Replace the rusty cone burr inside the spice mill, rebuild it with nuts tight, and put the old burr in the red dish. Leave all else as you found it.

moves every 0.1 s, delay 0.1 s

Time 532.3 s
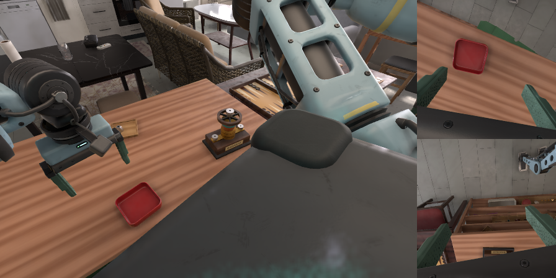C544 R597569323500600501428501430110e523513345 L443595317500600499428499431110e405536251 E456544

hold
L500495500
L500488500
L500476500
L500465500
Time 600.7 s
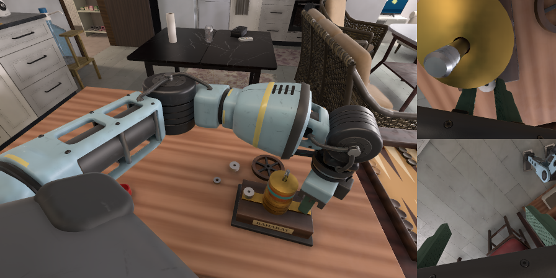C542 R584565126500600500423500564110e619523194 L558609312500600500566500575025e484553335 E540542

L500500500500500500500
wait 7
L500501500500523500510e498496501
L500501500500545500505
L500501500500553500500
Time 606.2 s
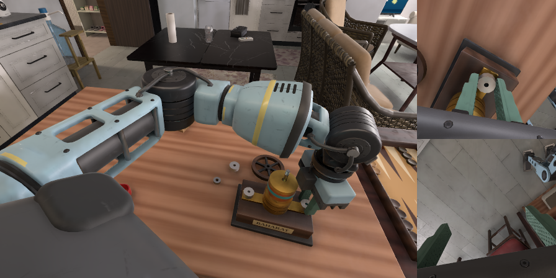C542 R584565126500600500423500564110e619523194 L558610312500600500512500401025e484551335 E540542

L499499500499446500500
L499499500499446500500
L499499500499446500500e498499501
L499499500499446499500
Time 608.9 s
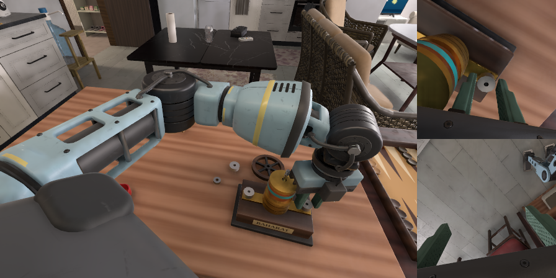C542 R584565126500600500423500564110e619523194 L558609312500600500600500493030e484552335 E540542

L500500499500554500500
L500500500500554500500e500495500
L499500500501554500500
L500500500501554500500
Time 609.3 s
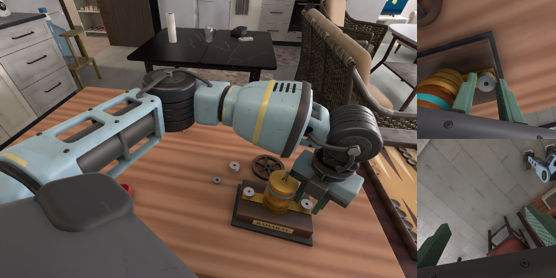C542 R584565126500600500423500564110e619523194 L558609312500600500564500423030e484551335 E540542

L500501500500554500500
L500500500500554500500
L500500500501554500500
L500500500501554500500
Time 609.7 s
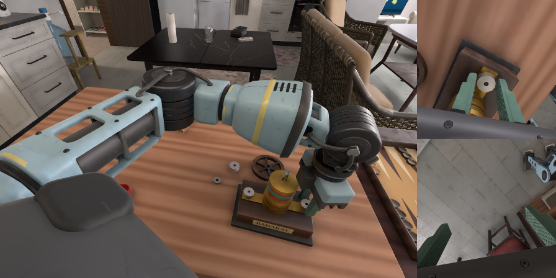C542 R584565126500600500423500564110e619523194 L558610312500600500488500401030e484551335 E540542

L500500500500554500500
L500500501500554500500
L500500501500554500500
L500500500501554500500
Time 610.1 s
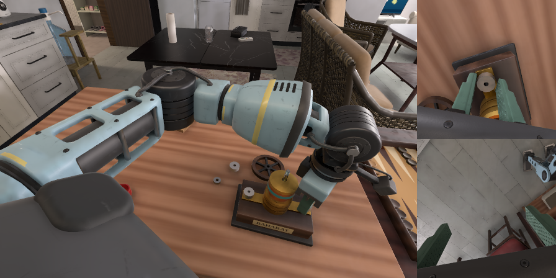C542 R584565126500600500423500564110e619523194 L558610312500600500420500440030e484551335 E540542

L500500500501554500500
L500500500501555500500
L500500500500554501500e500495500
L500500500500554501500
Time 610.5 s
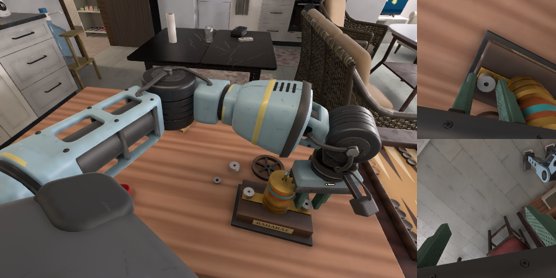C542 R584565126500600500423500564110e619523194 L558610312500600500401500517030e484550335 E540542

L500499500501554500500
L500500499500554500500
L500500500500554500500
L500500500500554500500
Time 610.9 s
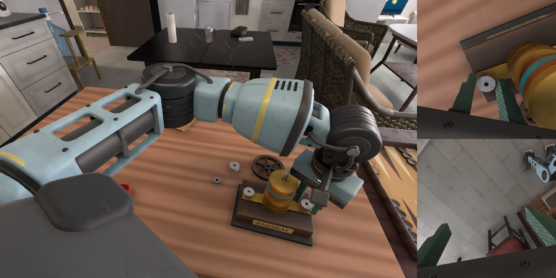C542 R584565126500600500423500564110e619523194 L558609312500600500444500583030e484549335 E540542

L500500500501547500470
L500500500501510500500
L500500500500469500500
L500500500499449500500
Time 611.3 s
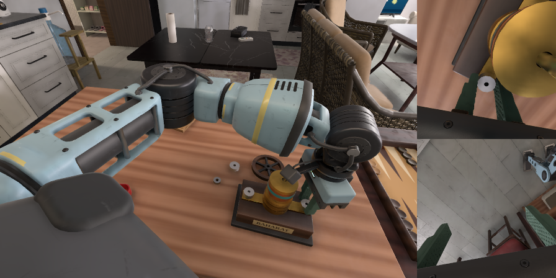C542 R584565126500600500423500564110e619523194 L558609312500600500494500600025e484549335 E540542

L500500500499446500500e500498500
L500500500499446500500
L500500500499446500500
L500500500499446500500
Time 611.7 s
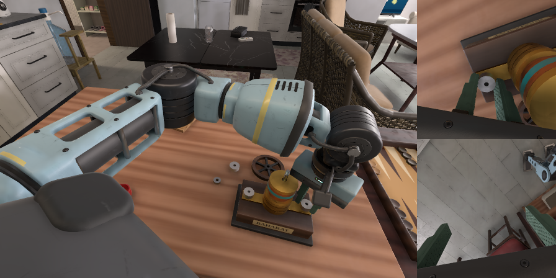C542 R584565126500600500423500564110e619523194 L558610312500600500426500567024e484549335 E540542

L500500500499446499500
L500500500500446499500
L500500500500446499500
L500500500500446499500e498499501
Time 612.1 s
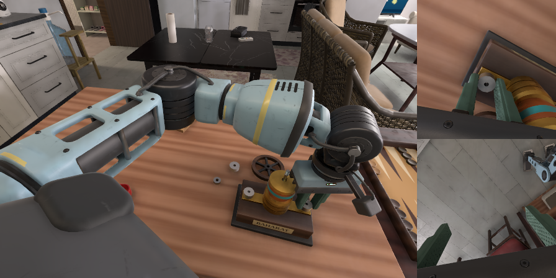C542 R584565126500600500423500564110e619523194 L558609312499600500400499493024e484550335 E540542

L500500500500446499500
L500500500499446499500
L500500500499445499500
L500500500500446499500
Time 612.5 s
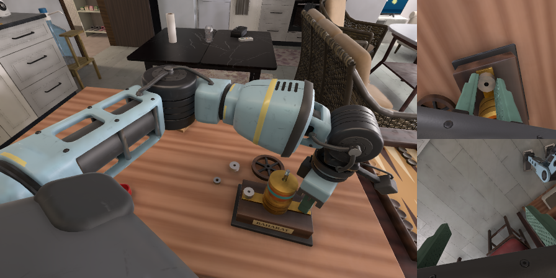C542 R584565126500600500423500564110e619523194 L558609312500600500436500423024e484550335 E540542

L499500500500446500500
L499500500500446500500e501498500
L499500500500446500500
L500500500500446500500
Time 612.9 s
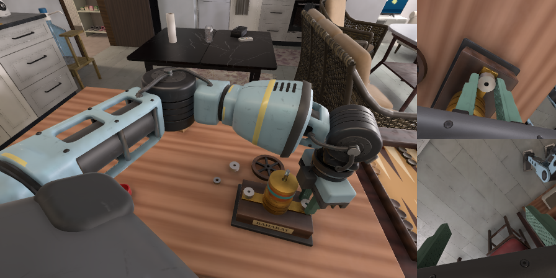C542 R584565126500600500423500564110e619523194 L558609312500600500512500401024e484550335 E540542

L500500500499446500500
L500500500499446500500
L499499500499446500500
L500499500499446500500
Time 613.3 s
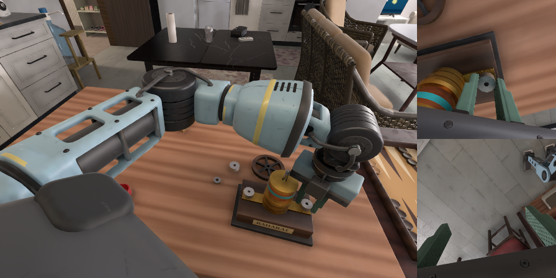C542 R584565126500600500423500564110e619523194 L558609312500600500580500440024e484551335 E540542

L500499500499445500500e500499500
L500499500500445499500
L500499500500446499500
L500499500500446499500
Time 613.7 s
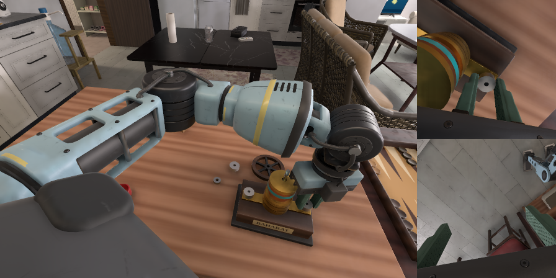C542 R584565126500600500423500564110e619523194 L558609312500600500599500516024e484551335 E540542

L500499500500450499500
L500499500500468499500
hold
hold
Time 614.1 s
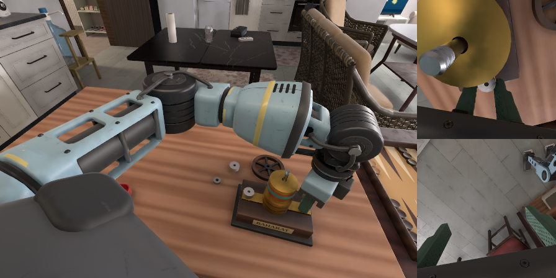C542 R584565126500600500423500564110e619523194 L558609312500600500567500574024e484552335 E540542

hold
L500499500500522500510
L500499500500545500506
L500500500500554499500
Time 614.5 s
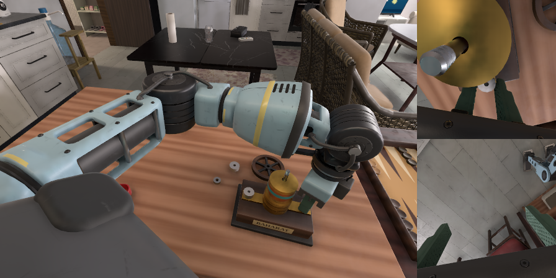C542 R584565126500600500423500564110e619523194 L558609312499600500575501566033e484552335 E540542

L500501500500554499500e499495501
L500501500501554500500
L500500500501554500500
L500500500500554500500
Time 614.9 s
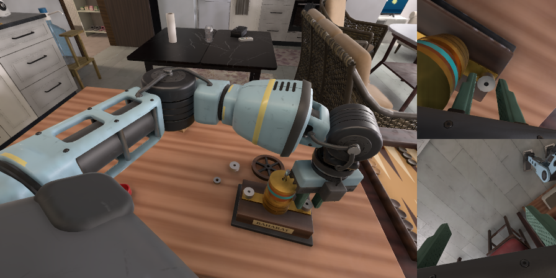C542 R584565126500600500423500564110e619523194 L558609312500600500600500492030e484551335 E540542

L500500500500554500500
L500500500501554500500
L500500500501554500500
L500500500500554500500
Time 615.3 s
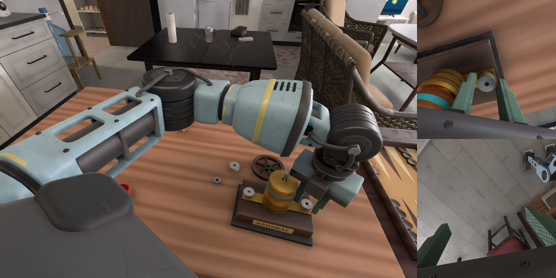C542 R584565126500600500423500564110e619523194 L558609312500600500563500422030e484551335 E540542

L500500500500554500500
L500500500501554500500
L500500500501554500500
L500500500500554500500
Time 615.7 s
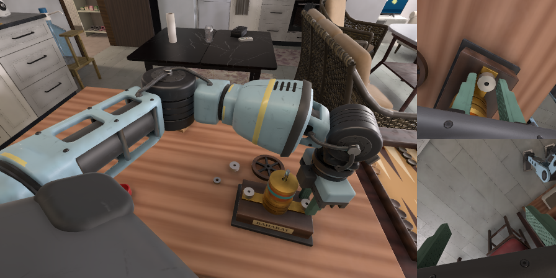C542 R584565126500600500423500564110e619523194 L558609312500600500487500401030e484551335 E540542

L500500500500554500500
L500500500500554500500e500496500
L500500500501554500500
L500499500501554500500
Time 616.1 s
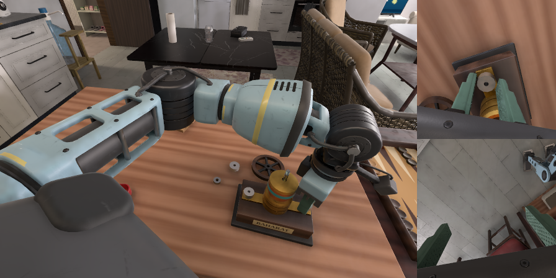C542 R584565126500600500423500564110e619523194 L558609312500600500420500441030e484550335 E540542

L500500500500554501500
L500500500500554500500
L500500500500554500500
L500500500501554500500
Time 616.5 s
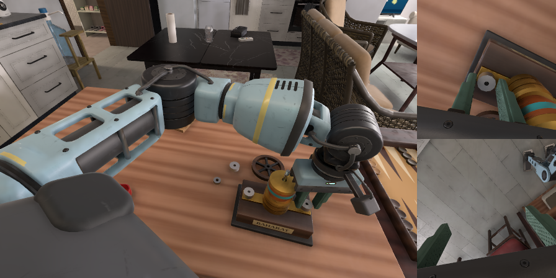C542 R584565126500600500423500564110e619523194 L558609312500600500401500517030e484550335 E540542

L500500500501547500470
L500500500500511500500
L500500500500472500500
L500500500500452500500e500498500
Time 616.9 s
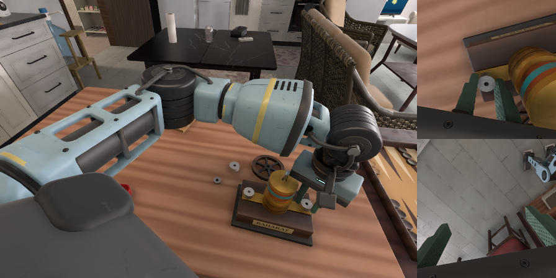C542 R584565126500600500423500564110e619523194 L558609312500600500425500566024e484550335 E540542

L500500500499448500500
L500500500499449500500
L500500500499449500500
L500500500499449500500
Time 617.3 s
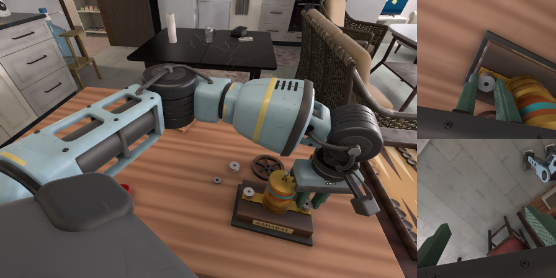C542 R584565126500600500423500564110e619523194 L558609312500600500400500498024e484550335 E540542

L500500500500449500500
L500500500500449500500e498498501
L500499500500449499500
L500499500500449500500
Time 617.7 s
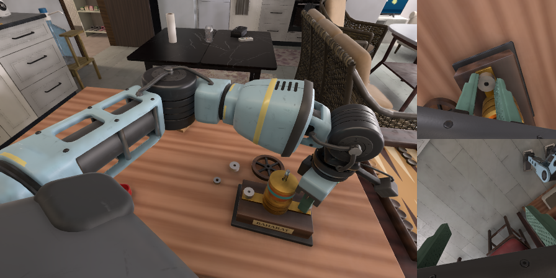C542 R584565126500600500423500564110e619523194 L558609312500600500429500430024e484550335 E540542

L499499500499448500500
L499499500500448499500
L499499500500449500500
L500499500499449500500
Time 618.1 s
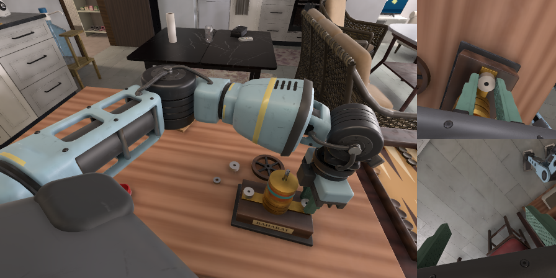C542 R584565126500600500423500564110e619523194 L558609312500600500498500400024e484550335 E540542

L500499500499449500500
L499499500499449500500e500498500
L499499500499449499500
L499499500499449499500
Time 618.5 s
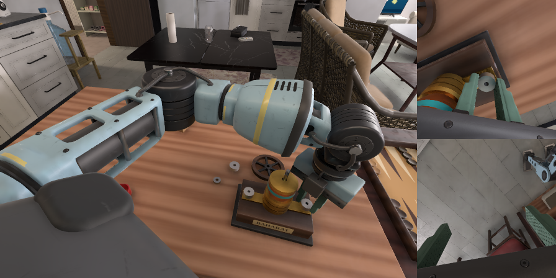C542 R584565126500600500423500564110e619523194 L558609312500600500567500426024e484550335 E540542

L500499500499448500500
L500499500499448500500
L500500499500452500500
L500500500500470500500
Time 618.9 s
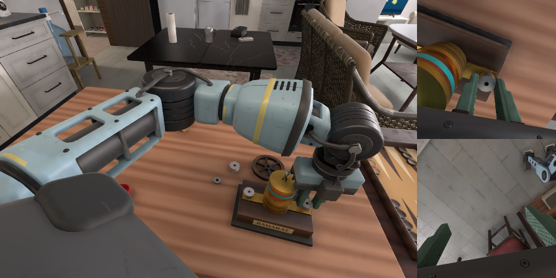C542 R584565126500600500423501564110e619523194 L558608312500600500600500494024e484551335 E540542

L500500500
hold
hold
hold
hold
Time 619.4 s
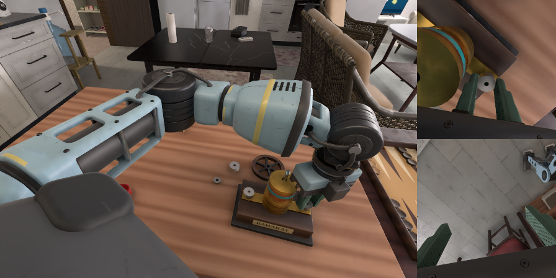C542 R584565126500600500423500564110e619523194 L558609312500600500598500520024e484552335 E540542

hold
L500500500
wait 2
L500494500
L500488499
L504487498500504500500
L508490497500510500500
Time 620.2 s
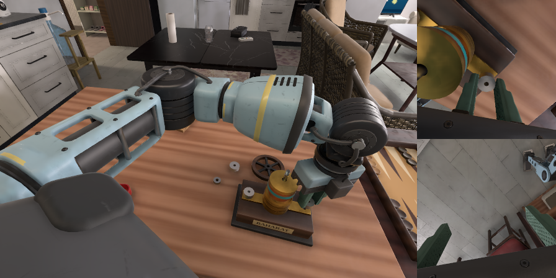C542 R584565126500600500423500564110e619523194 L558605311500600500598500519024e484550335 E540542

L513494495500524500500
L515498494501537500500
L516502493501546500500
L515504493500549500500
